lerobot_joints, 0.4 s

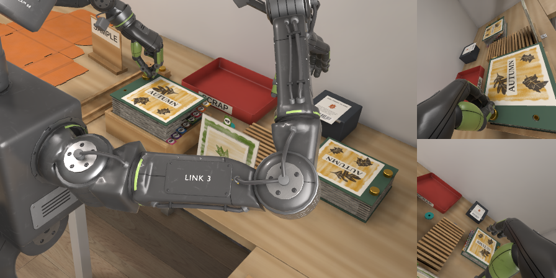R joints 117 69 -75 102 88 -96 33, 448 -356 1104, 0 1 -100, 100 -1 0, 96, tips 15 -12 123, 21 106 124, 4 106 125, -13 107 122, -28 104 102. L joints 101 41 -95 98 101 -53 -4, 508 77 917, 1 -1 -100, -50 87 -2, 0, tips 29 -56 116, 21 -60 126, 5 -45 119, -10 -43 57, -22 -42 51. Torso joints 300. Base. Camera -381 -715 1632, 66 43 -62, 59 -80 7
{"right_j1.pos": 116.9, "right_j2.pos": 69.3, "right_j3.pos": -74.9, "right_j4.pos": 102.1, "right_j5.pos": 87.8, "right_j6.pos": -96.0, "right_j7.pos": 33.2, "right_grip.pos": 100, "right_thumb_x.pos": 15.0, "right_thumb_y.pos": -12.0, "right_thumb_z.pos": 123.1, "right_index_x.pos": 21.1, "right_index_y.pos": 105.6, "right_index_z.pos": 124.2, "right_middle_x.pos": 4.0, "right_middle_y.pos": 106.3, "right_middle_z.pos": 125.3, "right_ring_x.pos": -12.5, "right_ring_y.pos": 106.7, "right_ring_z.pos": 121.6, "right_little_x.pos": -28.1, "right_little_y.pos": 104.4, "right_little_z.pos": 102.2, "left_j1.pos": 101.0, "left_j2.pos": 41.1, "left_j3.pos": -95.3, "left_j4.pos": 98.2, "left_j5.pos": 100.9, "left_j6.pos": -52.7, "left_j7.pos": -4.3, "left_grip.pos": 0, "left_thumb_x.pos": 28.9, "left_thumb_y.pos": -55.8, "left_thumb_z.pos": 115.6, "left_index_x.pos": 21.5, "left_index_y.pos": -60.2, "left_index_z.pos": 125.7, "left_middle_x.pos": 5.0, "left_middle_y.pos": -44.7, "left_middle_z.pos": 119.4, "left_ring_x.pos": -10.0, "left_ring_y.pos": -43.0, "left_ring_z.pos": 56.6, "left_little_x.pos": -22.0, "left_little_y.pos": -41.6, "left_little_z.pos": 51.2, "t1.pos": 299.5, "forward.pos": 0.0, "left.pos": 0.0, "turn_left.pos": 0.0}

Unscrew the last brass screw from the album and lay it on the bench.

{"right_j1.pos": 116.9, "right_j2.pos": 69.2, "right_j3.pos": -74.9, "right_j4.pos": 102.0, "right_j5.pos": 87.7, "right_j6.pos": -95.9, "right_j7.pos": 33.1, "right_grip.pos": 100, "right_thumb_x.pos": 14.9, "right_thumb_y.pos": -12.0, "right_thumb_z.pos": 123.1, "right_index_x.pos": 21.1, "right_index_y.pos": 105.6, "right_index_z.pos": 124.3, "right_middle_x.pos": 3.9, "right_middle_y.pos": 106.3, "right_middle_z.pos": 125.3, "right_ring_x.pos": -12.6, "right_ring_y.pos": 106.7, "right_ring_z.pos": 121.6, "right_little_x.pos": -28.2, "right_little_y.pos": 104.3, "right_little_z.pos": 102.2, "left_j1.pos": 101.1, "left_j2.pos": 41.0, "left_j3.pos": -94.5, "left_j4.pos": 97.7, "left_j5.pos": 102.8, "left_j6.pos": -54.5, "left_j7.pos": -7.0, "left_grip.pos": 34, "left_thumb_x.pos": 15.3, "left_thumb_y.pos": -24.0, "left_thumb_z.pos": 123.5, "left_index_x.pos": 23.3, "left_index_y.pos": -70.8, "left_index_z.pos": 126.7, "left_middle_x.pos": 6.6, "left_middle_y.pos": -72.8, "left_middle_z.pos": 126.3, "left_ring_x.pos": -9.9, "left_ring_y.pos": -40.4, "left_ring_z.pos": 63.5, "left_little_x.pos": -21.4, "left_little_y.pos": -39.5, "left_little_z.pos": 57.1, "t1.pos": 299.5, "forward.pos": 0.0, "left.pos": 0.0, "turn_left.pos": 0.0}
